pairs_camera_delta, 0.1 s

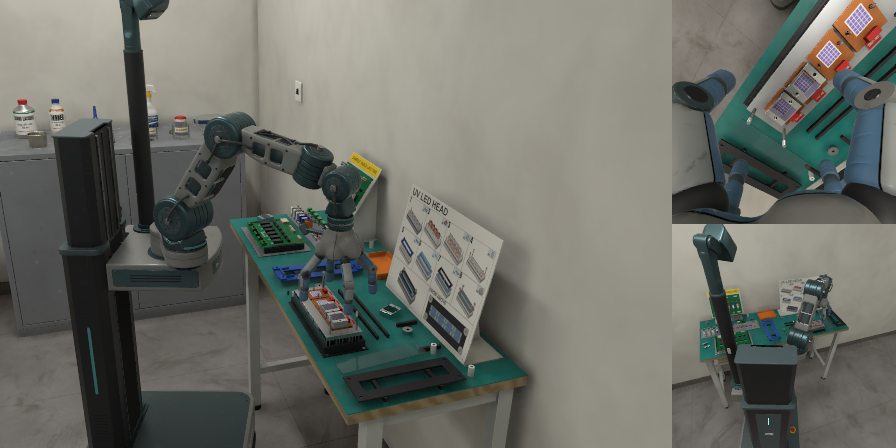R 6 155 1451, -2 93 35, 97 -7 25, 144, tips 0 -81 158, 82 0 158, 0 81 158, -82 0 158. Base. Camera 792, 3 -93 -36

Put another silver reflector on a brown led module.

position x=+3 y=-3 z=+2 rotation rx=+0.0 ry=+0.0 rz=+0.1 grip=-19 thumb thumb_x=+0 thumb_y=+10 thumb_z=+0 index index_x=-11 index_y=+0 index_z=+0 middle middle_x=+0 middle_y=-11 middle_z=+0 ring ring_x=+11 ring_y=+0 ring_z=+0
